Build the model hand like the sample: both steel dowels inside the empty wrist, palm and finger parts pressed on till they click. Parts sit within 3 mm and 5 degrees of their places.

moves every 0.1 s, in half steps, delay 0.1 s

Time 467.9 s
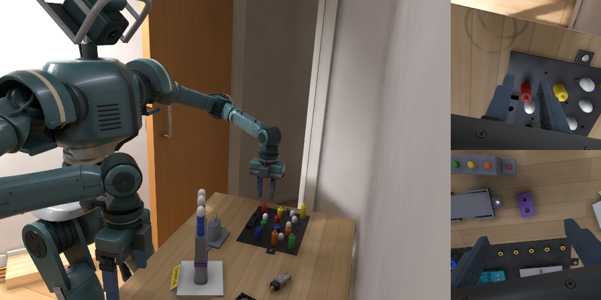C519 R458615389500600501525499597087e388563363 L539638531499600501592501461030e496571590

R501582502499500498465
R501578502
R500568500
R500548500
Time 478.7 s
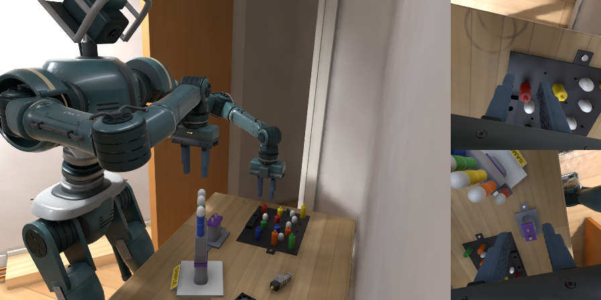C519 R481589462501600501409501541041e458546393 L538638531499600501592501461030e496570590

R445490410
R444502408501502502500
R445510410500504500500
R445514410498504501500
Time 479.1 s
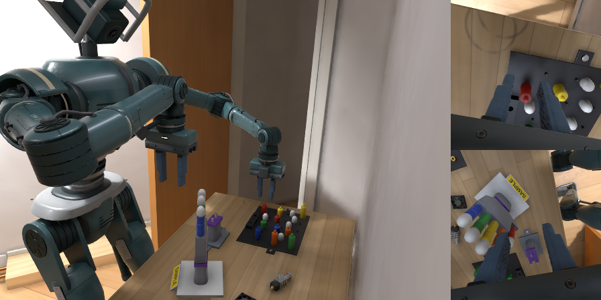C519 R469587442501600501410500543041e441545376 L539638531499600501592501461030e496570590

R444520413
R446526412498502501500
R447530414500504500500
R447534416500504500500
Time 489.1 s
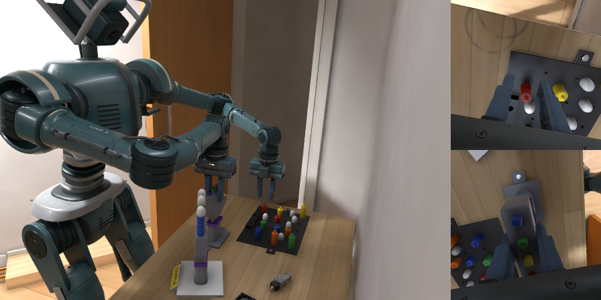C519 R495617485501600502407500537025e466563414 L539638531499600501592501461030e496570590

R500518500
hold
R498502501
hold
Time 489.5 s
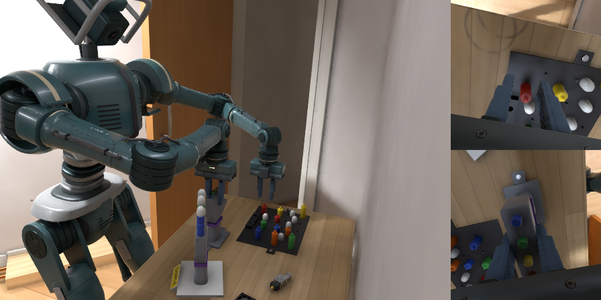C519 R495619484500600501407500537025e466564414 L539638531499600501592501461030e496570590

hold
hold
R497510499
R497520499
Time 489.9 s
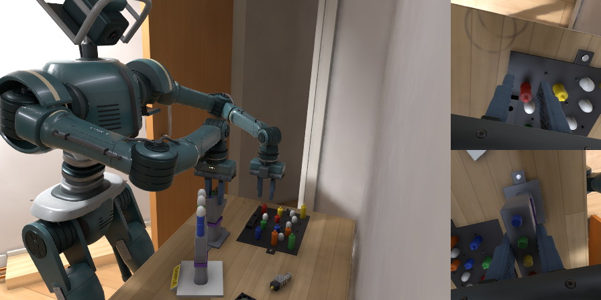C519 R495620485501600501407500537025e466564414 L539638531499600501592501461030e496570590

R497526499
R497532497
R495532498
hold
hold
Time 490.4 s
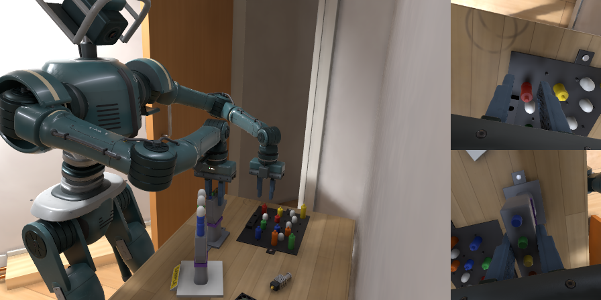C519 R495620484501600501407500537025e466564414 L538638531499600501592501461030e496570590

hold
R497512499
R498494501
R498490501
hold
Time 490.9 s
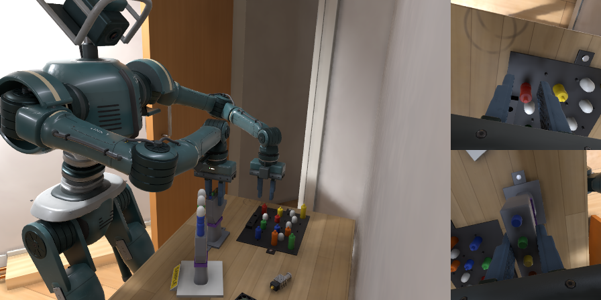C519 R495620484501600501407500537025e466564414 L539638531499600501592501461030e496571590

hold
hold
R498490501501500502510
hold
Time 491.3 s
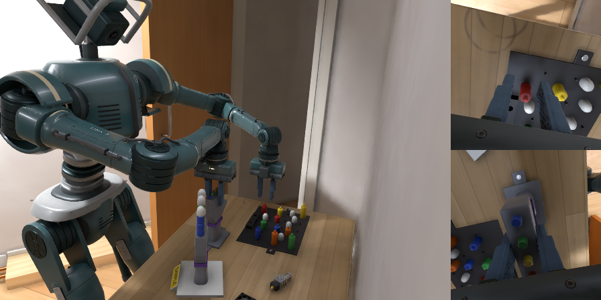C519 R495620484501600501407500537025e466564414 L539638531499600501592501461030e496570590

hold
hold
hold
R499492498 L500498494
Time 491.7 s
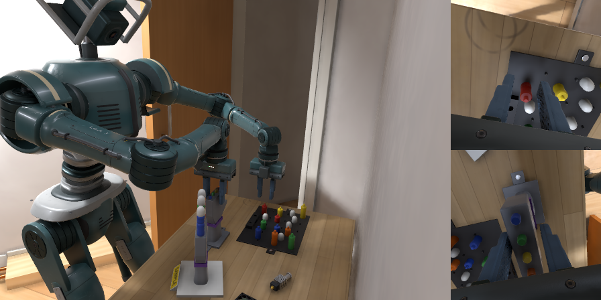C519 R495619484500600502407500537035e466564414 L539638531499600501592501461030e496570590

R498476496 L497494488503498501500
R496448486 L496496476
R491426473 L494500466
R483416455 L497502471
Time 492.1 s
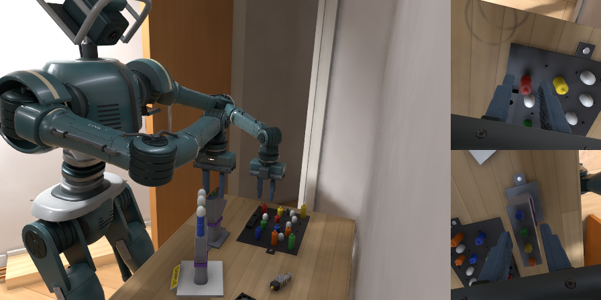C519 R494610482500600502407500537035e466561413 L538637527499600502593502462030e498571588

R476418438 L498502479
R472428427498500501500e472454434 L498502490
R469438420e464444428
R468444414
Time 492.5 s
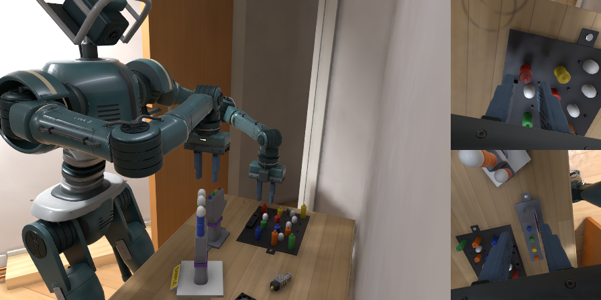C519 R489593468501600501407500537035e462551401 L537638523499600502593502462030e499573585

R466452408
R464458404e431460423
R464464404e424458428
R464468404
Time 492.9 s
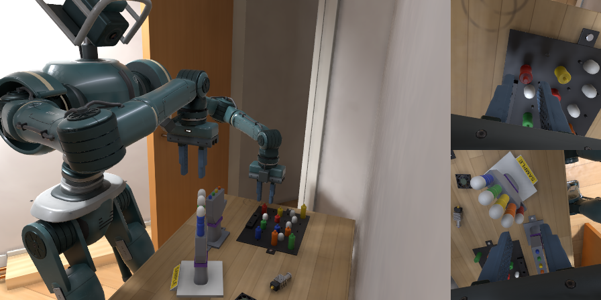C519 R481583448501600501407501537035e450542384 L537638523499600502593502462030e499573585

R462474403
R465480406
R469486415
R476494438
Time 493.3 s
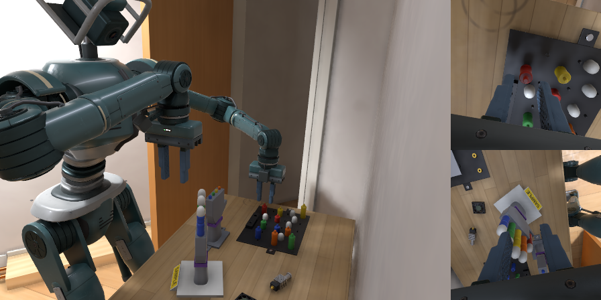C519 R473578427501600501407501537035e431540370 L537638523499600502593502462030e499573585

R486502462
R495502483498502501500
hold
R500500500
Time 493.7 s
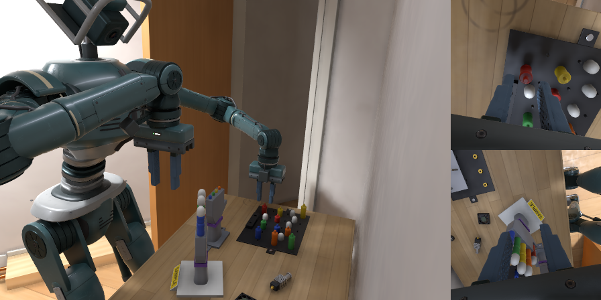C519 R471578420501600500407500538035e422541366 L537638523499600502593502462030e499573585

hold
L500502500
L500512500
L500524500
L500534500499500498500
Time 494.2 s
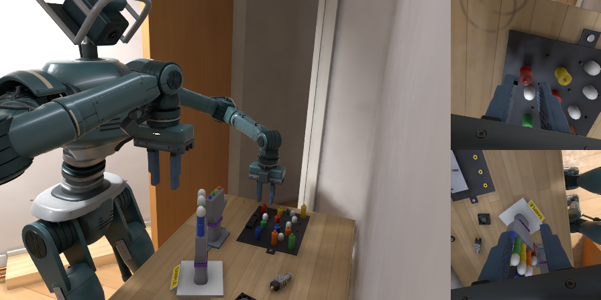C519 R471578420500600500407501538035e422541366 L537639523499600502593502462030e499573585

L500542500
L500536500
L500524500
L500512500
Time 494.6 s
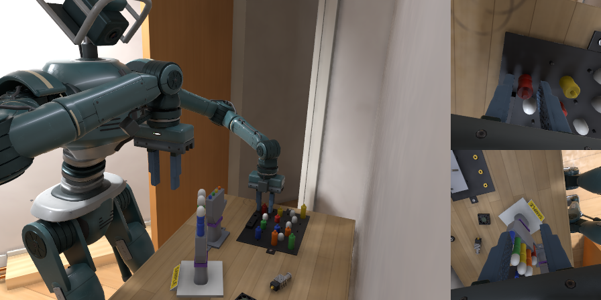C519 R471578420500600500407501538035e422541366 L537647523499600502593501462030e498576584

hold
hold
L500498500498500501470
hold
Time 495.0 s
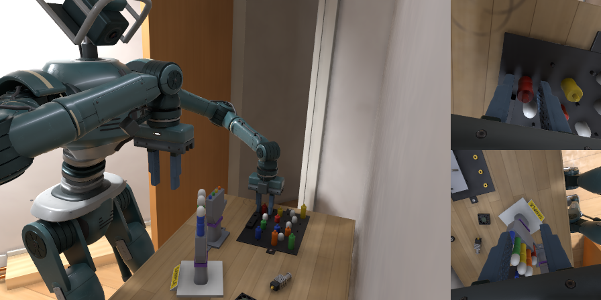C519 R471578420500600500407501538035e422541366 L537648523499600502593501462028e498577583

L500500500500500500500
hold
hold
hold
L497490499
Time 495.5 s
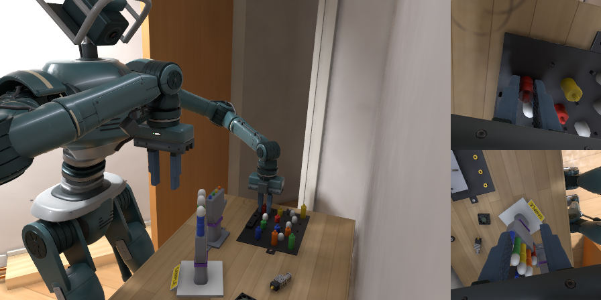C519 R471578420500600500407501538035e422541366 L537648523499600502593501462017e498576584

L494478496
L479462485
L458452472
L443446463
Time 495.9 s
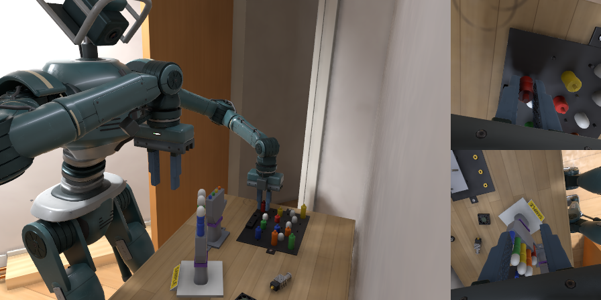C519 R471578420500600500407500538035e422541366 L535643522499600501593501462017e498575584

L437444459500498500500
L435442458
L434444456e516492480
L433446454
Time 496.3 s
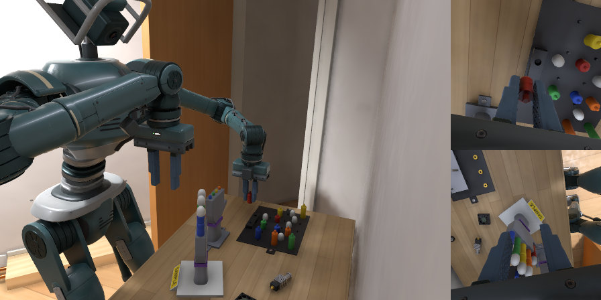C519 R471578420500600500407500538035e422541366 L522631513500600501593500463017e500574583

L434450456501498502500
L437458457
L444466460
L460482471
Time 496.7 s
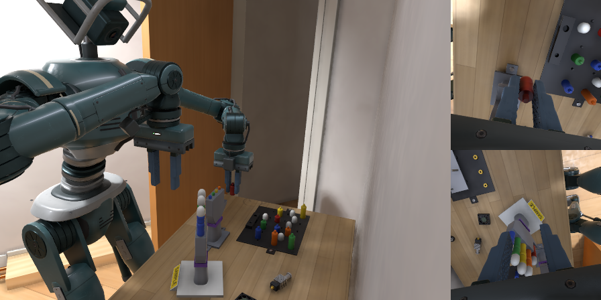C519 R471578420500600500407500538035e422541366 L508620503500600502593501464017e504574576

L476500484
L489504494
L497502499
hold
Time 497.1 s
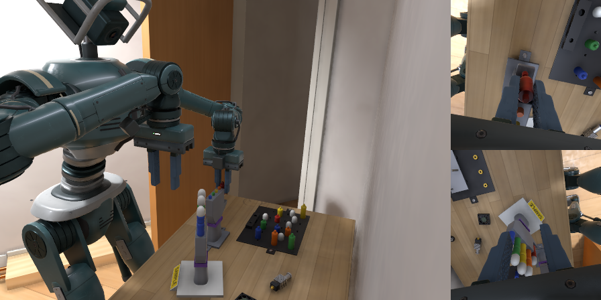C519 R471578420500600500407500538035e422541366 L502618498500600502593501464017e506575571

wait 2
L498510501
L498520501
L498522501
L500520500
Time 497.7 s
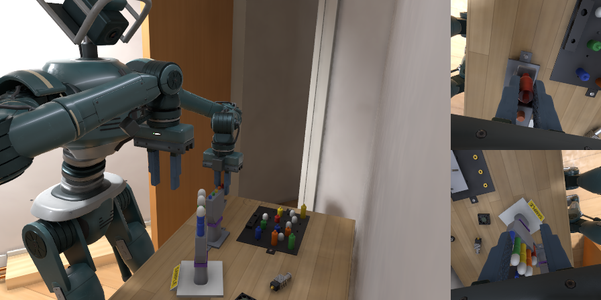C519 R471578420500600500407501538035e422541366 L501620498499600502593501464017e505576571

L500520500
L500522500
L500520500
L498528501
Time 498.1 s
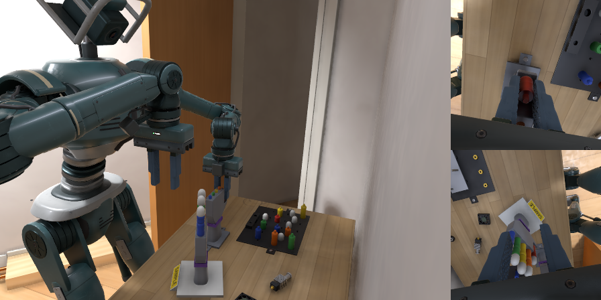C519 R471577420501600500407501538035e422541366 L501623499500600502593501464017e504577572

hold
L498526501
hold
hold
L500512500
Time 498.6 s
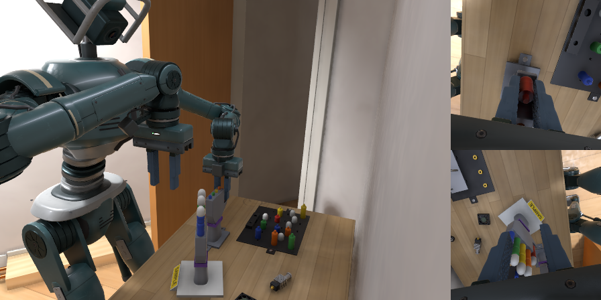C519 R470578420501600500407501538035e422541366 L502624499500600502593500464017e504577572

L500500500
L500496500
hold
hold
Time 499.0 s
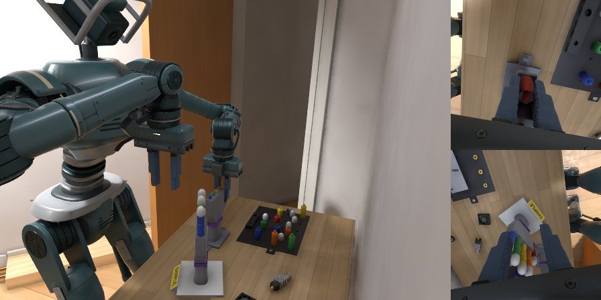C519 R471578420500600500407500538035e422541366 L502624499500600502593501464017e504578572

hold
L500496500500500500510
hold
hold
hold
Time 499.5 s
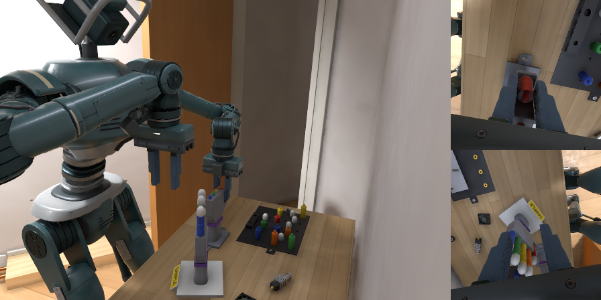C519 R471577420500600500407501538035e422541366 L502623499500600502593501464025e504577572

L501500502
L504500509
L508498520
L518502542500502500500
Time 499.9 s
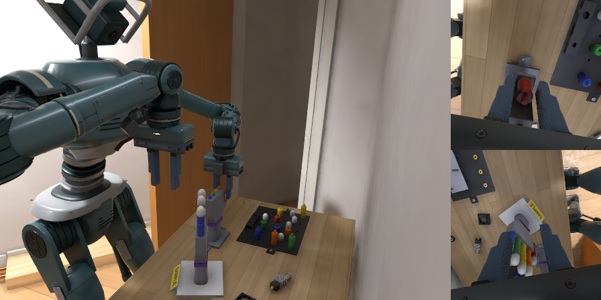C519 R471578420500600500407500538035e422541366 L502623500500600502593501464027e504577573

L529508564500504500500
L539516577500510500500
L546522578500516500500
L559528569501520502500
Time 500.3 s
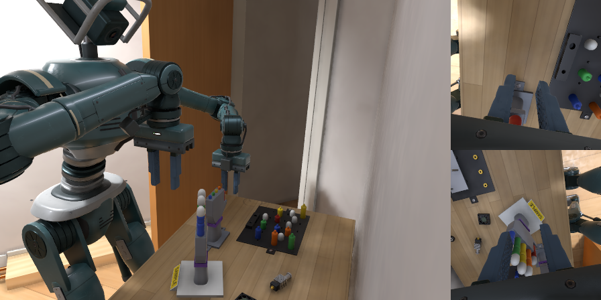C519 R471578420500600500407501538035e422541366 L509625514500600501591501459027e499572585

L570534553501522502500
L580536525500522500500
L585536497499522498500
L586534473499522498500
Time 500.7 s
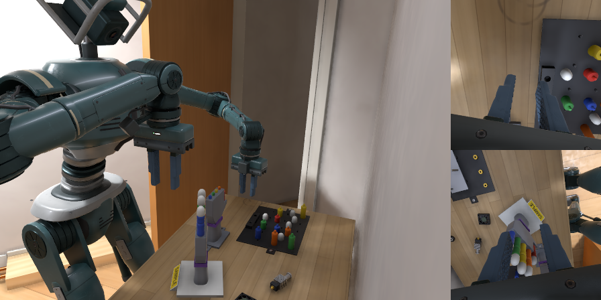C519 R471578420500600500407501538035e422541366 L525632524498600501583502445027e495569592

L583530459502522499500
L573526452502518499500
L562522452499514498500e531510435
L543516463499508498500
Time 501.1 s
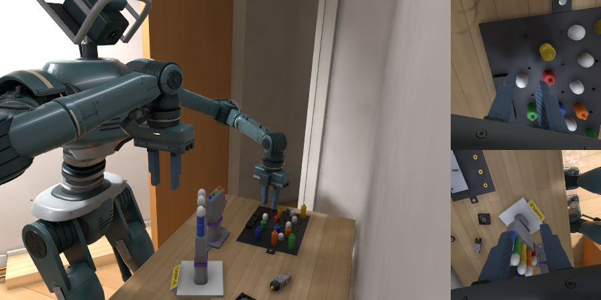C519 R471578420500600500407501538035e422541366 L542639515498600502574503433027e502574579

L527508476
L511504489
hold
L500500500
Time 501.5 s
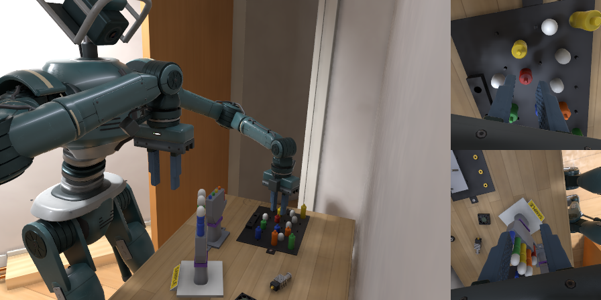C519 R471578420500600500407501538035e422541366 L547641511499600501573502431027e505575571

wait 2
L500508500
L500518500
L500528500
L500534500
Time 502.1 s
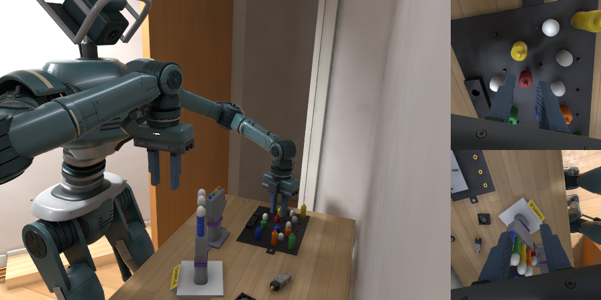C519 R471578420500600500407500538035e422541366 L547644511499600501573502431027e505576571

L500528500
L499520498
L499510498
hold
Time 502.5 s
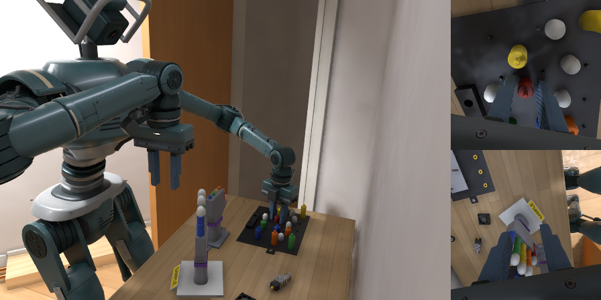C519 R471578420500600500407501538035e422541366 L547649511499600501573502431027e505578569

hold
L500500500500500500473
hold
hold
hold
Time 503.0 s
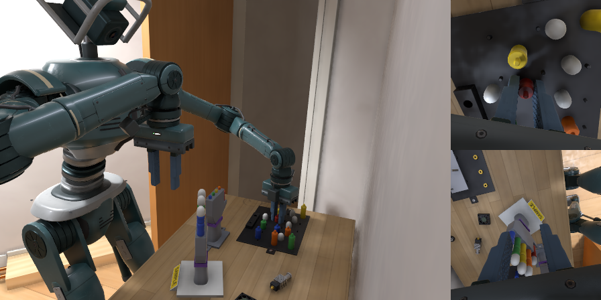C519 R471578420500600500407500538035e422541366 L547649511499600501573502431017e505579569

hold
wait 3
L498486501
L493470499
L471450493500496500500
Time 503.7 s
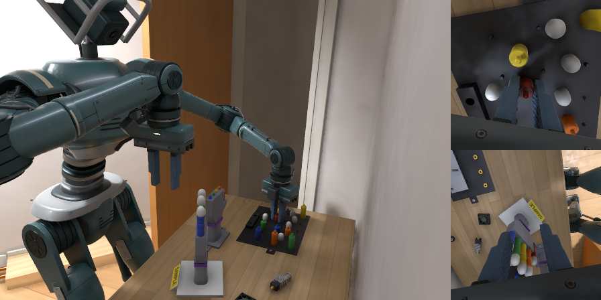C519 R471578420500600500407500538035e422541366 L547647511499600502573502431017e505578570

L448438485500490500500
L432432483500484500500
L425430481501480502500
L422430479501476502500
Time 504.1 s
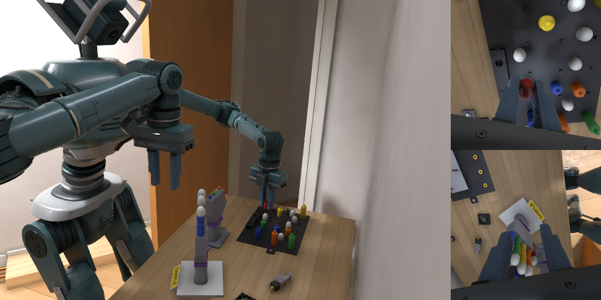C519 R471578420500600500407500538035e422541366 L535634508500600501578501438017e504575574

L419432477500476500500
L415436479500476500500
L415440479501476502500e510492487
L416446476501478502500e515492479
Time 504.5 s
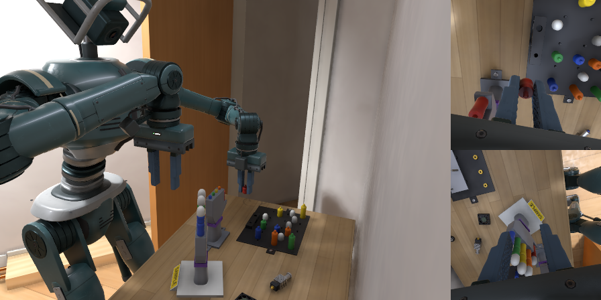C519 R471578420500600500407500538035e422541366 L517619503500600501588500453017e504573575

R500500500 L424454478501484502500e517486478
L444476485501490502500e514486481
L466496490e509488490
L484502494
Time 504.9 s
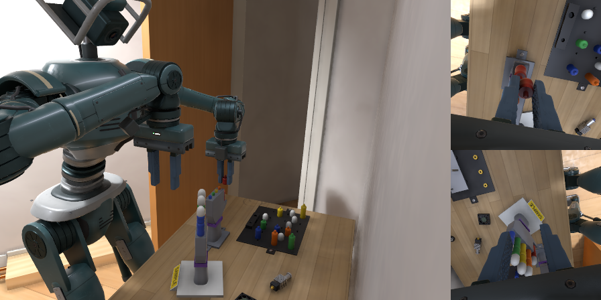C519 R471578420500600500407501538035e422541366 L503611499500600502593501463017e508570571

hold
L500500500
hold
L500502500
L500510500
L500518500498500501500
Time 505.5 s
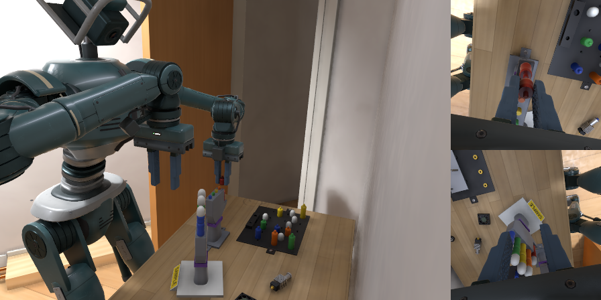C519 R471578420500600500407500538035e422541366 L502611498499600502593501463017e508569570

L501520502
L499520503
L498520501
L500520500
